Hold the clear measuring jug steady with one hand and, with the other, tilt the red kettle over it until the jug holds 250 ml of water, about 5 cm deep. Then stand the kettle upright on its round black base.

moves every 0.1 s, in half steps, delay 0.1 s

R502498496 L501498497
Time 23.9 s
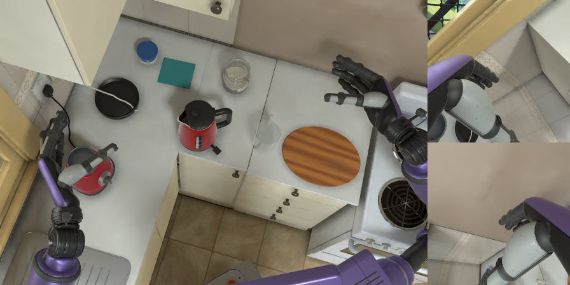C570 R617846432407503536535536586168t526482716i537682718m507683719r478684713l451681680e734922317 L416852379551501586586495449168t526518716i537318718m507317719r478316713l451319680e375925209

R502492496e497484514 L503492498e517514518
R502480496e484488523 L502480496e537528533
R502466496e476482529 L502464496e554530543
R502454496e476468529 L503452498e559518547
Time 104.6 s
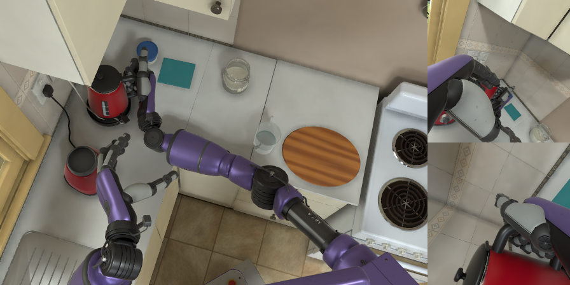C570 R422912470414487549547518586000t598674637i540588623m509588626r478582619l449580608e569889346 L466841357551547572582500443158t526510718i537326720m507326719r478325713l451326684e406905237

Rt502499501i500501502m499501503r501500503l500500502
Rt508497502i500503509m499505515r501504514l500502509
Rt512495502i500506517m500508524r500508522l500505516
Rt510495502i500509521r500507518
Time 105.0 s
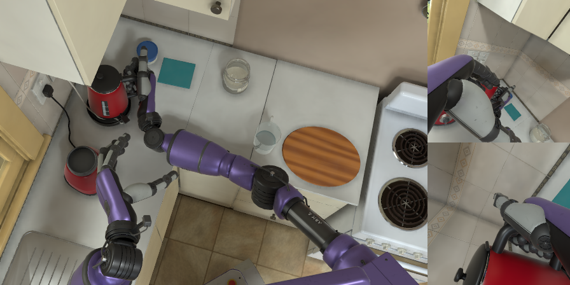C570 R422912470414487549547518586000t607670639i540591634m509592642r479586634l449582619e569889347 L466841357551547572582500443158t526510718i537326720m507326719r478325713l451326684e406905237

Rt505497501i500508515m500507514r500506513l500504509
Rl500503505
Ri500502502m500504505r500504505
Rl500501501
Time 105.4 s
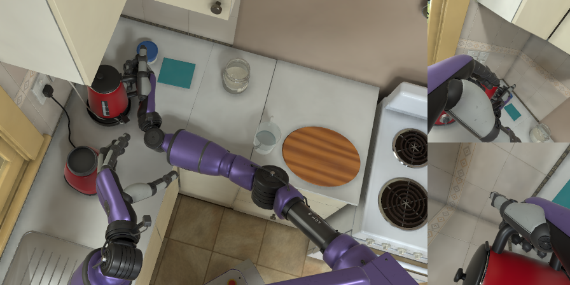C570 R422912470414487549547518586000t612667640i539599649m509599656r479592647l449587628e569889347 L466841357551547572582500443158t526510718i537326720m507326719r478325713l451326684e406905237

R504494488
R503494483
R501494480
R498496480
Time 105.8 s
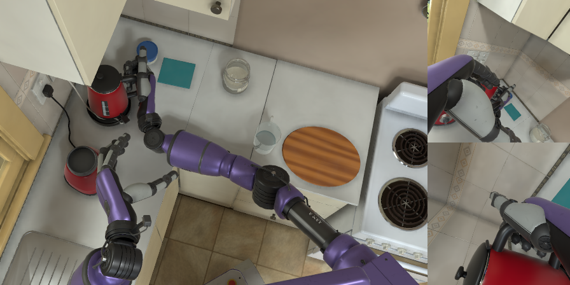C570 R422911469414487550547518586000t612667640i539599649m509601656r479594648l449587628e570890347 L466841357551547572582500442158t526510718i537326720m507326719r478325713l451326684e406905237

R498496482
R500496486
hold
Ri500497494m500497493r500497493
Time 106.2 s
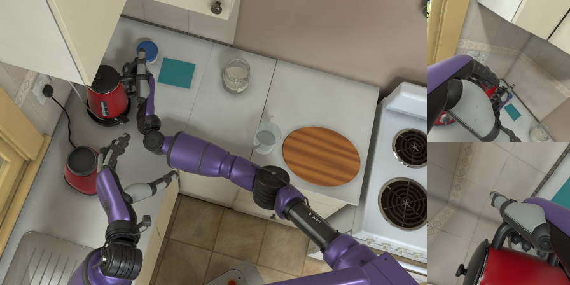C570 R421912467414487549547518587000t612667640i539599649m509601656r479594648l449588628e570891347 L466841357551547572582500442158t526510718i537326720m507326719r478325713l451326684e406905237

Ri500490481m500489479r500490480
Ri500490481m500489479r500490480
Ri500491480m500489478r500491479
Ri500500501m500500501r500500501l500500499
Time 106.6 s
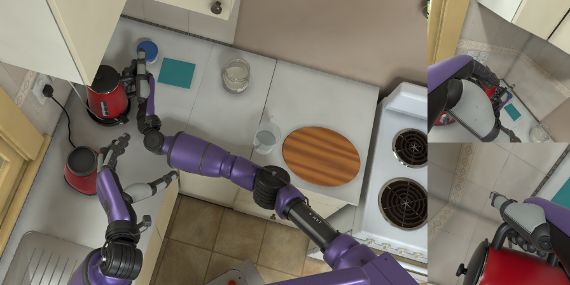C570 R421912467414487549546518587000t612667640i539588627m509588632r479583625l449588628e571891347 L466841357551547572582500442158t526510718i537326720m507326719r478325713l451326684e406905237

Rt498501500i500500501m500500501r500500501
Rt497502499i500501500m500501500r500500501l500499499
Rt493503499i500500499m500500499r500500499l500499498
Rt492504499i500500499m500500499r500500499
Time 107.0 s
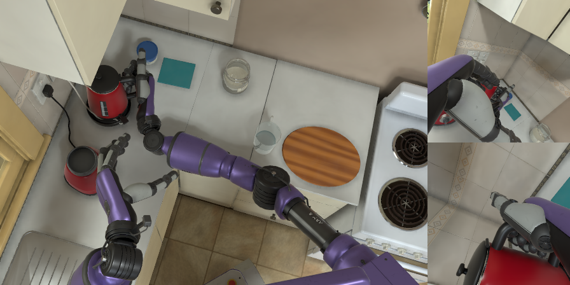C570 R421912467414487549546518587000t609669639i539588627m509588632r479583625l449587627e570891347 L466841357551547572582500443158t526510718i537326720m507326719r478325713l451326684e406905237

Rt492504498i500500499m500500499r500500499l500499498
Rt493503498i500500497m500499497r500500498
Rt494502499m500499497r500500498
Rt495501499i500500497m500500497r500500498l500499499
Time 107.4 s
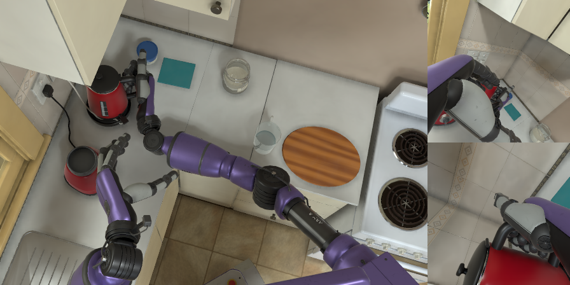C570 R421912467414487549546518587000t599674637i539588626m509588630r479583624l449586625e570890347 L466841357551547572582500443158t526510718i537326720m507326719r478325713l451326684e406905237

Rt497501499m500500497r500500498
R507494495498500501500t498501499m500500497r500500498 L498502494498498501500
R508494497498498501500i500500497m500500497r500500498l500499499 L492510488494496502500
R509496499500496500500m500500497r500500498 L485520481489494502500
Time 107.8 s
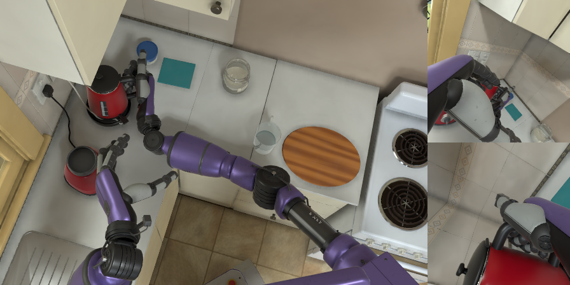C570 R421912467413487548546518587000t595675636i539588624m509588626r479583621l449585624e571891347 L465842356549548572583499444158t526510718i537326720m507326719r478325713l451326684e405904237

R511496502500494500500t499500500m500500497r500500498 L480530478485492503500
R513494505500494500500i500500498m500500497r500500498l500500499 L475538474483490504500
R516496509500492500500t501500500i500500498m500500497r500500498e483480500 L471542472480490506500
R517496508500490500500i500500498m500500497r500500498e486480505 L468544471477490506500
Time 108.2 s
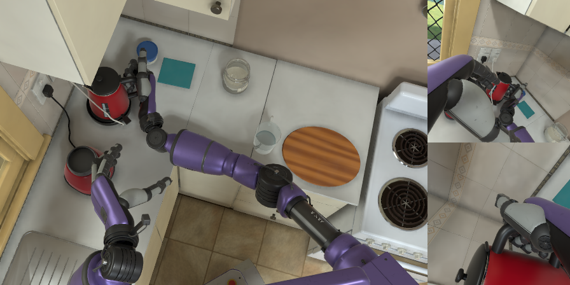C570 R422912469411488545542518589000t595675636i539588622m509588622r479583618l449585623e574890350 L459851351543557570587496450158t526510718i537326720m507326719r478325713l451326684e403904235

R517494508501490502500i501500498r500500498l500500499e486482500 L468544471477490506500
R513494505500490500500t499500500i501500498m500500497r500500498 L471542472477490506500e465470485
R509496503500492500500i500500498r500500498 L474538476479490505500e448452480
Ri500500498m500500498r500500498l500500499 L484518484e461462486
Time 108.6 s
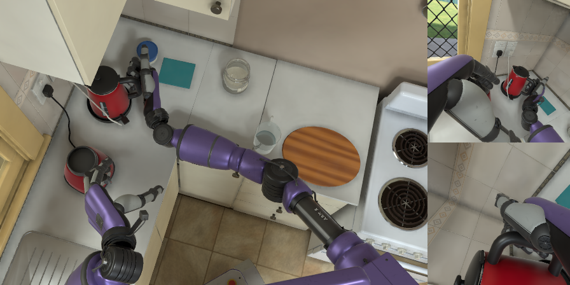C570 R424912471409486539536519591000t595675636i540588619m509588618r479583616l449585622e578888353 L452861345535567565591492459158t526510718i537326720m507326719r478325713l451326684e396898233

Ri500500498m500500498r500500498
R505496494i500500498m500500498r500500498
Ri500500498m500500498r500500498l500500499
Rt499500500i500500498m500500498
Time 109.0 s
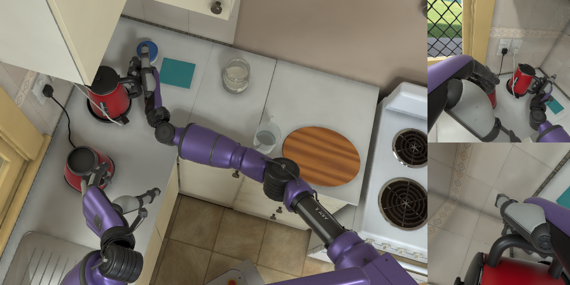C570 R424912471409487539536519591000t595675636i540588617m509588616r479583614l449585621e579889354 L451861344535569563591491459158t526510718i537326720m507326719r478325713l451326684e395896232

R505494494t500500501i500500503m500499504r500500504l500500502 L501498497500500500500
R509494496t507498502i499504527m500505534r500502527l500505512
R513496498t513495503i500532557m500532566r499532560l498519528 L502498496
R516496499t515494502i501544554m499559567r498551561l496532534
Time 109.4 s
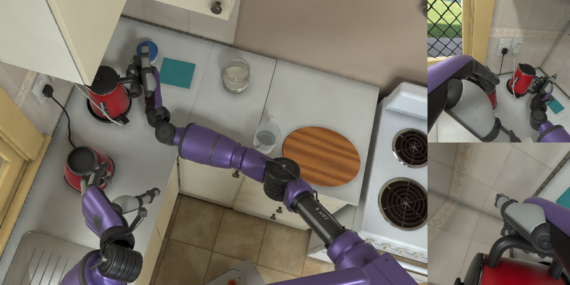C570 R425912471409487539536519591000t602673638i539594650m509594655r479588648l449591636e580889354 L450861344535569563591491459158t526510718i537326720m507326719r478325713l451326684e394896232

R523492501t511495502r498539534l496527522
R532488505t506497501i500517508r499517509l498515508
R541480511i500513505m500508502r499510503l499505502
R549470515
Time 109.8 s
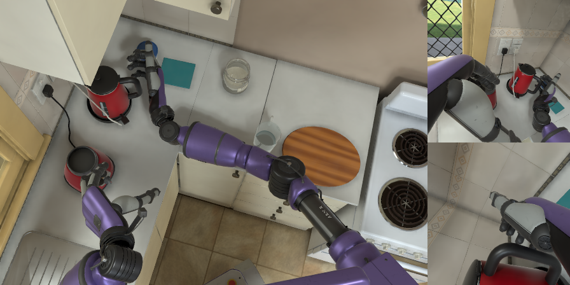C570 R430911473409487540537519591000t613668640i540634681m508645694r477630683l445619659e587890357 L451862344535569563591491459158t526510718i537326720m507326719r478325713l451326684e394896232

R555452516e534484525
R555432513e543474531
R553412510e543470531
R549406508e542468529
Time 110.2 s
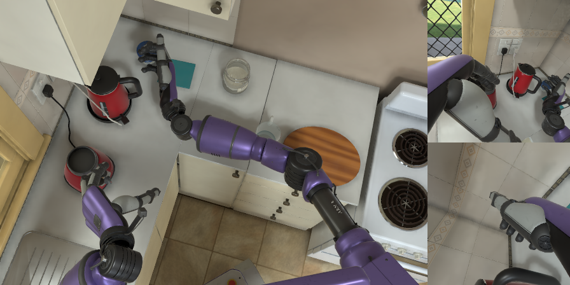C570 R442899476409488541538520590000t613667640i540640683m508647694r476637685l444620660e602886365 L451862344535569563591491459158t526510718i537326720m507326719r478325713l451326684e394896232

R548408506e540468526
R546412507e535470522
R541422506
R529438504
